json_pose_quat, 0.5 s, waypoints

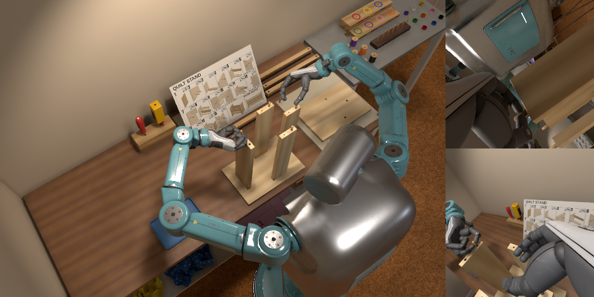R 434 -135 1253, -36 73 -58, 93 25 -27, 38, tips 15 20 124, 21 74 125, 4 73 125. L 452 56 1190, 18 -97 -18, 98 18 2, 0, tips 17 -35 106, 19 -56 108, 7 -45 63. Base. Camera -164 540 2397, 43 -27 -86, -57 -82 -2
{"right": {"position": [0.434, -0.135, 1.253], "rotation": [0.423, -0.588, -0.668, -0.171], "gripper": 0.038, "thumb": [0.015, 0.020, 0.124], "index": [0.021, 0.074, 0.125], "middle": [0.004, 0.073, 0.125]}, "left": {"position": [0.452, 0.056, 1.190], "rotation": [0.495, 0.495, 0.588, -0.405], "gripper": 0.000, "thumb": [0.017, -0.035, 0.106], "index": [0.019, -0.056, 0.108], "middle": [0.007, -0.045, 0.063]}, "base": [0.000, 0.000, 0.000]}

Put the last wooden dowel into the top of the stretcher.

{"right": {"thumb": [0.015, 0.019, 0.124]}, "left": {"position": [0.452, 0.056, 1.191], "rotation": [0.496, 0.496, 0.587, -0.405], "gripper": 0.007, "thumb": [0.017, -0.031, 0.107], "index": [0.018, -0.062, 0.108], "middle": [0.006, -0.044, 0.073]}}
